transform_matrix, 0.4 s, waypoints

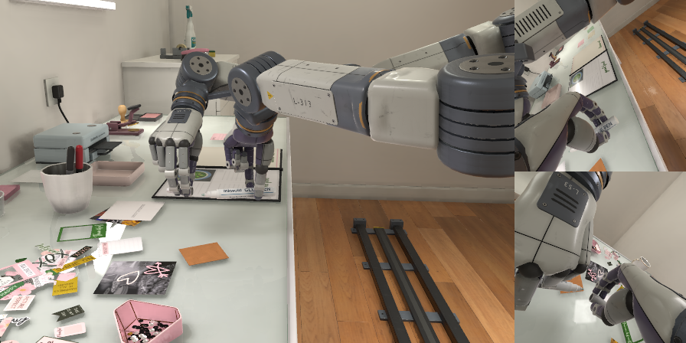R 713 -111 90, 2 16 -99, 30 94 16, 11, tips 15 33 124, 24 60 125, 7 59 125, -10 43 56, -22 41 51. L 588 -104 86, 1 0 -100, -8 100 0, 12, tips 15 -34 124, 23 -61 125, 6 -60 125, -10 -43 56, -22 -42 51. Camera 654 668 351, -8 -95 -29, -100 8 1
right matrix: -0.955 0.297 0.017 0.713 0.296 0.942 0.159 -0.111 0.031 0.156 -0.987 0.090; gripper: 0.011; thumb: 0.015 0.033 0.124; index: 0.024 0.060 0.125; middle: 0.007 0.059 0.125; ring: -0.010 0.043 0.056; little: -0.022 0.041 0.051
left matrix: -0.997 -0.082 0.006 0.588 -0.082 0.997 0.000 -0.104 -0.006 0.000 -1.000 0.086; gripper: 0.012; thumb: 0.015 -0.034 0.124; index: 0.023 -0.061 0.125; middle: 0.006 -0.060 0.125; ring: -0.010 -0.043 0.056; little: -0.022 -0.042 0.051

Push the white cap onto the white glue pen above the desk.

right matrix: -0.990 0.141 0.024 0.699 0.143 0.974 0.174 -0.114 0.001 0.176 -0.984 0.097; gripper: 0.000; thumb: 0.017 0.048 0.119; index: 0.022 0.051 0.123; middle: 0.006 0.053 0.123; ring: -0.011 0.042 0.056
left matrix: -0.991 0.136 0.000 0.577 0.136 0.991 -0.002 -0.095 -0.001 -0.002 -1.000 0.097; gripper: 0.000; thumb: 0.016 -0.051 0.119; index: 0.023 -0.052 0.123; middle: 0.005 -0.052 0.122
